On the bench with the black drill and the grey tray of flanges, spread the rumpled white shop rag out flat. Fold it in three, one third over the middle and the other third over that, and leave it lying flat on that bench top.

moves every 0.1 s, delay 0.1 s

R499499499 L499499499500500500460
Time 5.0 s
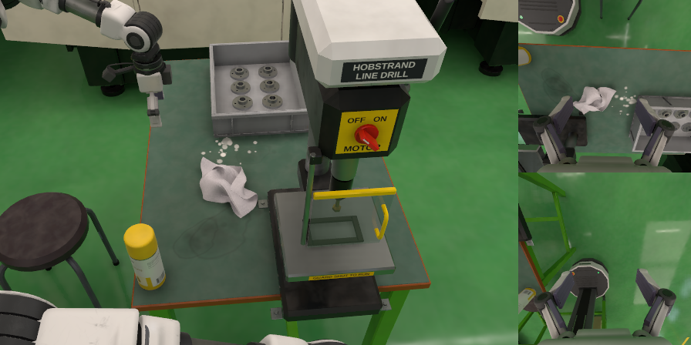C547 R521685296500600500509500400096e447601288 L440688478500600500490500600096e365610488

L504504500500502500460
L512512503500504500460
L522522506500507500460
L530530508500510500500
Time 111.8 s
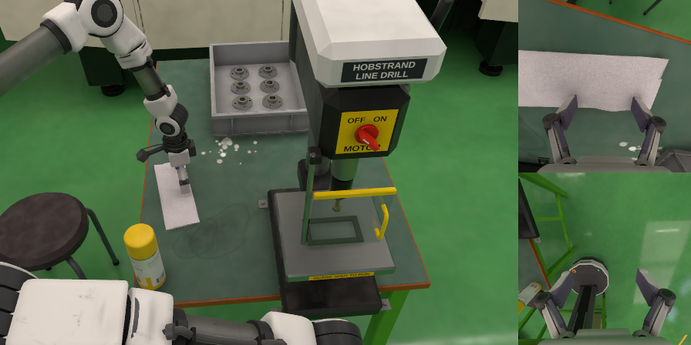C547 R521673296500600500509500400096e447589289 L448748477500600501471500596092e417620475

hold
hold
hold
L498498499
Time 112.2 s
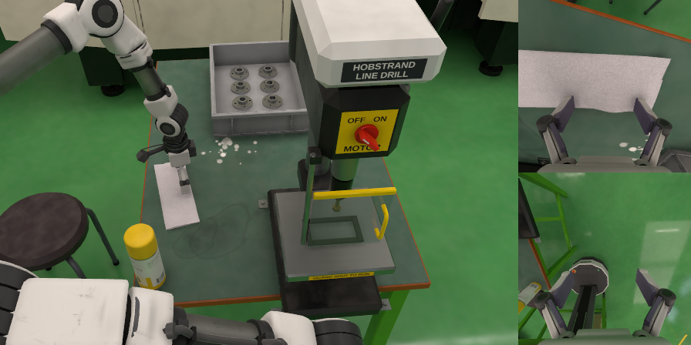C547 R521673296500600500509500400096e447589289 L448748477501600500471500596093e417620475

hold
L498499499
L498501499
L498504499
L499504499
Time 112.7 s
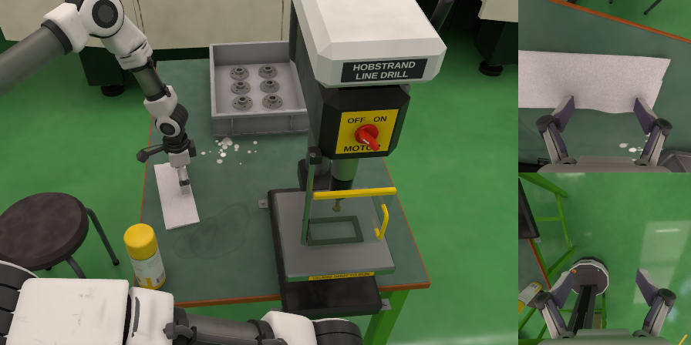C547 R521673296500600500509500400096e447589289 L448748477500600500471500596093e417621475

L499503499
hold
hold
L499499499500500500500
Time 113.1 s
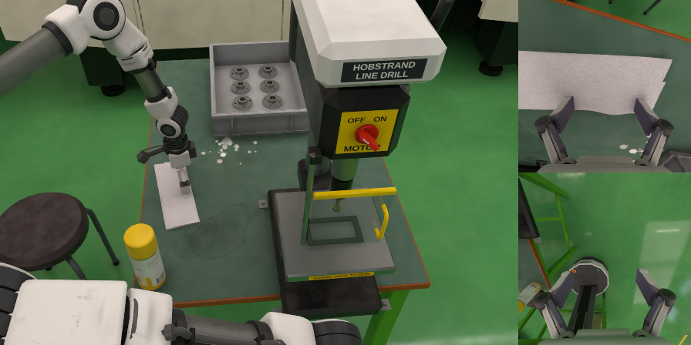C547 R521673296500600500509500400096e447589289 L448749477500600501471499596094e418621474

hold
hold
hold
L498499499
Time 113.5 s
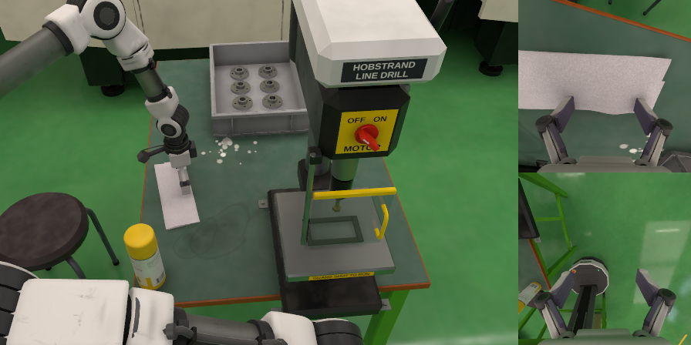C547 R521673296500600500509500400096e447589289 L448748477500600501471499596093e418621474

hold
L499499499500500500500
hold
hold
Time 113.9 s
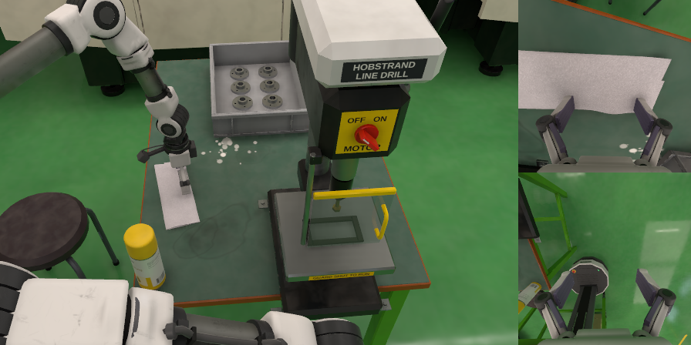C547 R521673296500600500509500400096e447589289 L448748477500600501471499596093e417621474

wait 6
L498500499500500500503
L498503499500500499500
L498504499
hold
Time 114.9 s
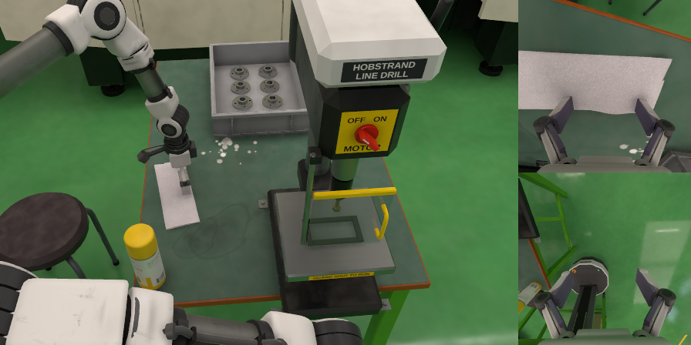C547 R521673296500600500509500400096e447589289 L448749477500600501471499596096e418621474

L498496499
L498485499
L497470499
L496456498
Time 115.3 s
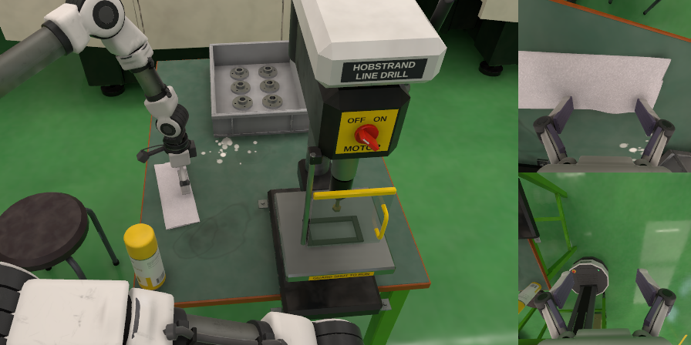C547 R521673296500600500509500400096e447589289 L448747477500600501471500596096e416620475

L493449498
L490445498
L489449498
L490455498
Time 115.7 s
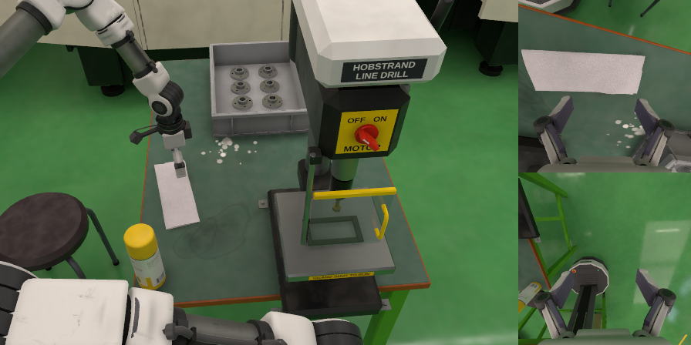C547 R521673296500600500509500400096e447589289 L446729477501600501471500596096e401609482

L491465498
L493473499
L495482499
hold
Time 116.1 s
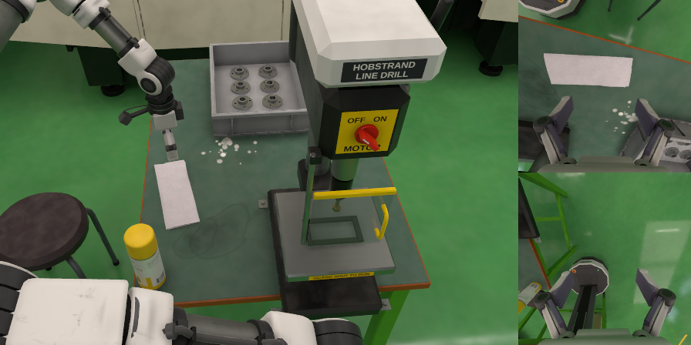C547 R521673296500600500509500400096e447589289 L444714477501600501471500596096e387605487

hold
hold
hold
hold
